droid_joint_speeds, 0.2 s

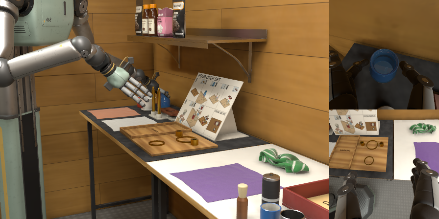R joints 21 36 -24 112 -65 -30 149, 550 -97 1055, 44 55 -71, 79 -62 1, 126, tips 0 -75 145, 23 74 147, 0 74 147, -23 74 147. L joints -17 40 45 47 -15 -10 131, 264 919 882, 43 67 -61, 84 -55 -1, 72, tips 0 46 145, 23 -101 130, 0 -43 147, -23 -101 130. Torso joints 913. Base. Camera 1241 -1574 1333, -36 91 -20, 93 36 -1

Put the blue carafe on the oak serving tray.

[0.00, 0.00, 0.00, 0.00, 0.00, 0.00, 0.00, 0.00, 0.000, 0.000, 0.000, 0.000, 0.000, 0.000, 0.000, 0.000, 0.000, 0.000, 0.000, 0.000, 0.02, 0.00, -0.01, -0.01, 0.01, 0.00, -0.01, 0.43, 0.000, 0.000, 0.000, 0.000, 0.000, 0.000, 0.000, 0.000, 0.000, 0.000, 0.000, 0.000, 0.000, 0.000, 0.000, 0.00]
